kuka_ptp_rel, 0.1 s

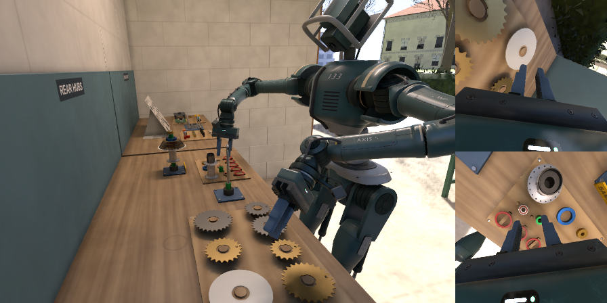R joints 86 57 -99 113 79 -69 0, 444 -222 93, 15 12 -98, 84 -54 6, 36. L joints 68 79 -88 121 24 -69 1, 484 420 130, 66 38 -64, 56 32 77, 18. Torso joints 465. Base. Camera 682 866 453, -22 -93 -30, -97 24 -2

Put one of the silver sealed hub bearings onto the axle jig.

R: PTP_REL {A1 -0.12, A2 0.85, A3 -0.33, A4 -2.48, A5 1.10, A6 -1.83, A7 -7.48}
